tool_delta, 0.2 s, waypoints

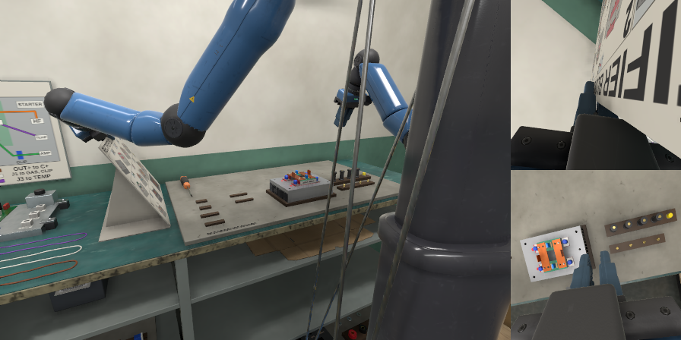R 319 95 949, -16 90 40, 93 0 36, 14. L -488 125 821, -9 49 86, -79 49 -37, 7. Base. Camera 386, 0 28 96, 100 1 0

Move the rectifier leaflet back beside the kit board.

R500500500 L499493499499500502493 B500500500
